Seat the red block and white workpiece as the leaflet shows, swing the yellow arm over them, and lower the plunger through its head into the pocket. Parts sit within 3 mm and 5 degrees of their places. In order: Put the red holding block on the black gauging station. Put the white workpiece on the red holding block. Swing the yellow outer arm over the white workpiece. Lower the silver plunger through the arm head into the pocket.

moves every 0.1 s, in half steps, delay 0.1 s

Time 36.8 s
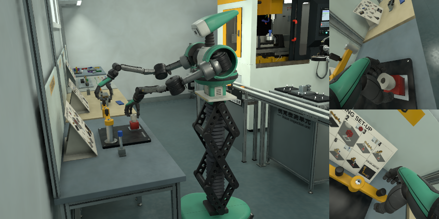C516 R391622768501600499404501471070t515504624i521589625m504590625r488590622l472591609e489588812 L440656775498600501572503431064t515493624i521414626m504413626r488414622l473414609e512592693

R501520497 L499456455500492500500l500498500
L499468426499486498500
L498480397499482498500
L500486387499480498500e515492408
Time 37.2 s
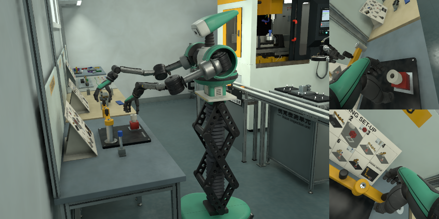C516 R391625765501600499404501471070t515504624i521589625m504590625r488590622l472591609e489589810 L440647767497600501576503435064t515493624i521414626m504413626r488413622l473411609e511590683

L499490381501478497500e519492411
L498492384501478497500e525492415
L496494385499478498500e529494422
L494494386499480498500
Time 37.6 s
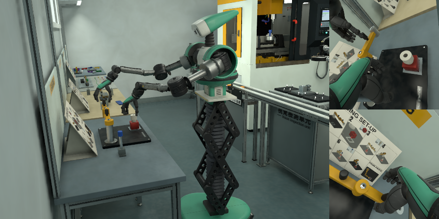C516 R391625764501600499404500471070t515504624i521589625m504590625r488590622l472591609e489589810 L439645743498600501585502447064t515493624i521414626m504413626r488413622l473411609e515588665

L493492384499478498500
L492494382499478498500
L491494383499478498500
L489494384499478498500e533488451
